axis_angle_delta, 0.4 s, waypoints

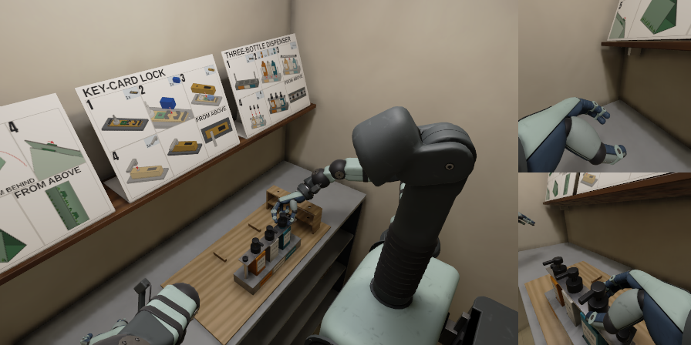R 454 -239 151, -26 68 -69, 93 36 0, 29, tips 14 17 104, 20 59 105, 5 60 105, -9 36 46. L 495 341 226, 75 -17 -64, -21 -98 1, 47, tips 12 -9 104, 20 -69 105, 6 -69 105, -8 -34 55. Base. Camera 19 384 866, 54 -63 -56, -76 -65 -1

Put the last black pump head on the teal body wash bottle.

right position: 0.3 -0.4 1.5; rotation: -0.80 -0.59 -0.12 4.0; gripper: 4.5; thumb: -0.1 -0.8 0.0; index: 0.0 1.0 0.0; middle: 0.0 0.9 0.0; ring: 0.0 -0.1 0.4
left position: 0.0 0.0 0.0; rotation: -0.29 0.96 0.07 0.5; gripper: 4.7; thumb: 0.0 0.0 0.0; index: 0.1 0.0 0.0; ring: 0.0 0.0 -0.1
base: 0.0 0.0 0.0
